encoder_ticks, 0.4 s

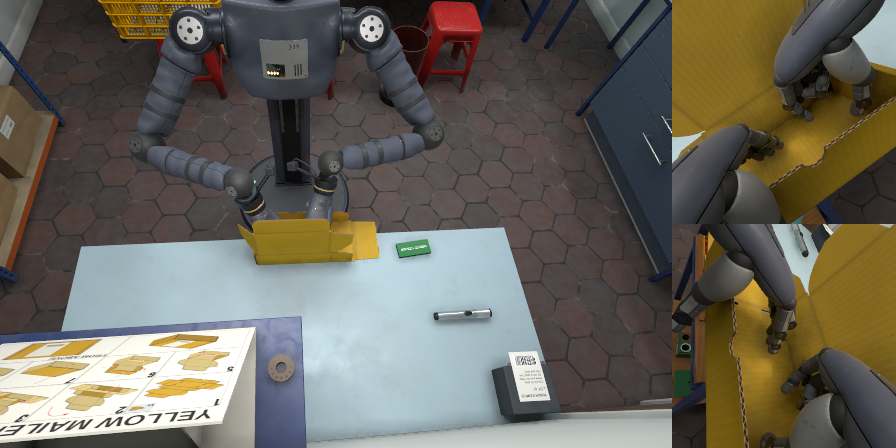R joints 41 33 -59 109 39 -65 10, 500 -57 29, 9 -8 -99, 64 76 0, 29, tips 15 16 124, 15 78 125, 6 43 74, -10 41 66, -22 39 60. L joints 43 37 -76 118 13 -68 76, 462 39 14, 6 -21 -98, -98 17 -9, 96, tips 15 12 123, 21 -106 124, 4 -106 125, -13 -107 122, -28 -104 102. Torso joints 690. Base. Camera 984 15 1071, -45 9 -89, 9 99 6
2511,2426,1373,3287,2487,1304,2165,29,15,16,124,15,78,125,6,43,74,-10,41,66,-22,39,60,2535,2468,1180,3394,2199,1279,2917,96,15,12,123,21,-106,124,4,-106,125,-13,-107,122,-28,-104,102,690,0,0,2048

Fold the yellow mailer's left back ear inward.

2491,2418,1363,3251,2468,1344,2154,29,16,16,124,15,77,125,6,43,74,-10,41,65,-21,39,60,2573,2593,1192,3447,2322,1357,2836,96,15,13,123,21,-107,124,4,-102,126,-13,-107,122,-28,-104,102,689,0,0,2048
